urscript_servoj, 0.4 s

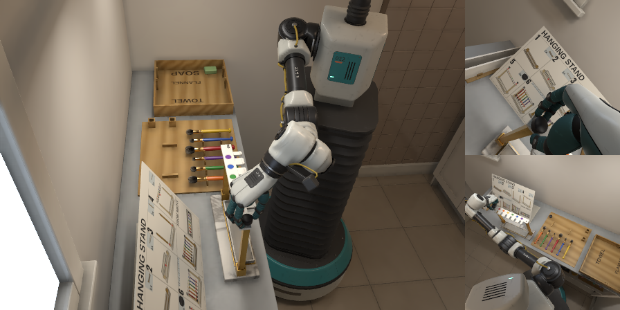R joints 67 -14 54 -38 -96 48, 674 -174 259, 0 0 -100, 66 -75 0, 27, tips 14 26 125, 24 68 126, 6 67 126, -10 40 60, -22 40 55. Torso joints 345. Base. Camera 1276 -101 1016, -72 -15 -68, -25 97 6
servoj([1.1709, -0.2475, 0.9388, -0.6566, -1.6833, 0.8410])
rq_move(184)
set_thumb([0.014, 0.026, 0.125])
set_index([0.024, 0.068, 0.126])
set_middle([0.006, 0.067, 0.126])
set_ring([-0.010, 0.040, 0.060])
set_little([-0.022, 0.040, 0.055])
set_torso([0.345])
set_base([0.000, 0.000, 0.0000])

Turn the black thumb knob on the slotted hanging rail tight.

servoj([1.0892, -0.1081, 1.2391, -0.0707, -1.6540, -0.0030])
rq_move(183)
set_thumb([0.014, 0.025, 0.125])
set_middle([0.007, 0.067, 0.125])
set_ring([-0.010, 0.041, 0.064])
set_little([-0.021, 0.039, 0.058])
set_base([0.000, 0.000, 0.0003])
